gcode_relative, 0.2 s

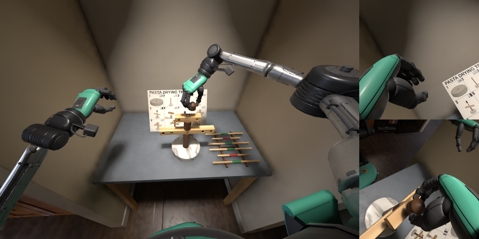R 519 -195 352, 0 -2 -100, -21 98 -2, 28, tips 16 23 124, 24 66 126, 6 66 125, -10 43 56, -22 42 51. L 547 135 402, 68 -39 -63, -61 19 -77, 20, tips 15 -30 125, 21 -64 125, 4 -64 125, -12 -65 122, -28 -67 109. Base. Head -15 40. Camera 93 -21 671, 72 -19 -67, -25 -97 1

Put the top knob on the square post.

T1 G91 G1 X0.9 Y12.2 Z-9.6 A0.6 B0.2 C2.5 S12.8
T2 G91 G1 X0.0 Y0.0 Z0.0 A0.0 B0.0 C0.0 S19.8
